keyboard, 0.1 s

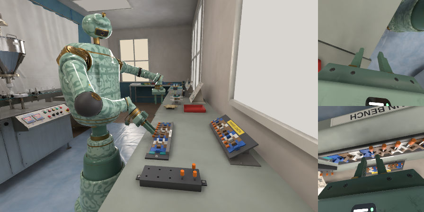R -40 310 781, 70 71 -10, 12 3 99, 27. L -6 246 1266, 0 100 1, -100 0 -7, 42. Base. Camera 365, 0 21 98, 100 2 0

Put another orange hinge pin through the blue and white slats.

R> d4 r8 s19 k7 q5 j2
